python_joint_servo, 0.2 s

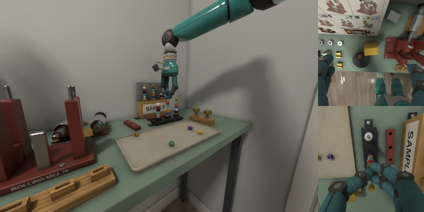R joints 143 84 -121 91 114 -76 26, 546 -365 902, 1 0 -100, 100 1 1, 0, tips 0 -4 145, 12 6 146, -12 4 146. L joints 151 73 -97 89 -60 100 -43, 509 226 1080, 0 0 -100, 0 -100 0, 126, tips 0 75 145, 12 -74 147, -12 -74 147. Torso joints 366. Base. Head -34 10. Camera 169 -52 944, 81 -55 -18, -56 -83 0
right.servo_j([2.499, 1.459, -2.112, 1.583, 1.986, -1.320, 0.453])
right.gripper.move(0.000)
right.move_thumb(0.000, -0.004, 0.145)
right.move_index(0.012, 0.006, 0.146)
right.move_middle(-0.012, 0.004, 0.146)
left.servo_j([2.636, 1.280, -1.691, 1.561, -1.039, 1.753, -0.752])
left.gripper.move(0.126)
left.move_thumb(0.000, 0.075, 0.145)
left.move_index(0.012, -0.074, 0.147)
left.move_middle(-0.012, -0.074, 0.147)
torso.move(0.366)
base.move(0.000, 0.000, 0.000)
head.move(-0.599, 0.183)

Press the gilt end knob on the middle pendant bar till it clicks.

right.servo_j([2.487, 1.458, -2.114, 1.585, 1.983, -1.310, 0.453])
right.move_thumb(0.000, 0.001, 0.143)
right.move_index(0.012, 0.003, 0.145)
right.move_middle(-0.012, 0.001, 0.145)
left.servo_j([2.636, 1.277, -1.691, 1.558, -1.040, 1.754, -0.753])
